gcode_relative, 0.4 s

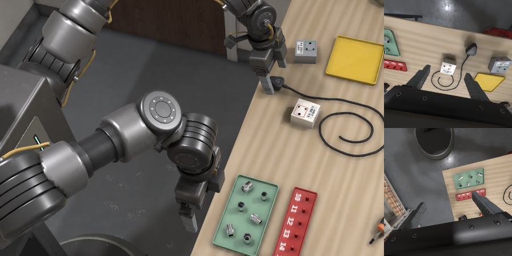R 486 78 322, 0 0 -100, 0 100 0, 110. L 501 535 153, 26 -2 -97, 7 100 -1, 82. Camera 741 -382 1345, -27 49 -83, 93 35 -9

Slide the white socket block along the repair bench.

T2 G91 G1 X62.9 Y3.1 Z-54.5 A-0.2 B-7.5 C-1.9 S82.0
